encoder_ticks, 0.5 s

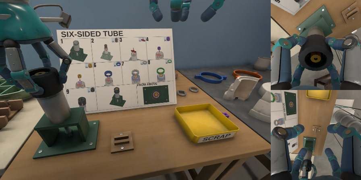R joints 104 61 -81 120 -68 84 123, 363 -164 304, -1 0 -100, -72 69 1, 63, tips 0 -38 123, 38 0 123, 0 38 123, -38 0 123. L joints 78 39 -67 106 -94 94 -6, 409 99 189, 0 0 -100, 4 -100 0, 51, tips 0 32 122, 33 0 122, 0 -32 122, -32 0 122. Torso joints 480. Base. Head -16 32. Camera 163 -25 295, 81 -23 -53, -28 -96 0
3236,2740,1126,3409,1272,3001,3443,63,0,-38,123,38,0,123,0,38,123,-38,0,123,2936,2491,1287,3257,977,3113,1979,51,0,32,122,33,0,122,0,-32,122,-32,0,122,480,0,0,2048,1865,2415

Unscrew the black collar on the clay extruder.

3237,2740,1127,3409,1273,3002,3443,63,0,-39,123,38,0,123,0,38,123,-38,0,123,2917,2482,1312,3257,964,3139,2695,37,0,-1,103,-14,0,90,0,14,90,14,0,91,480,0,0,2048,1864,2415
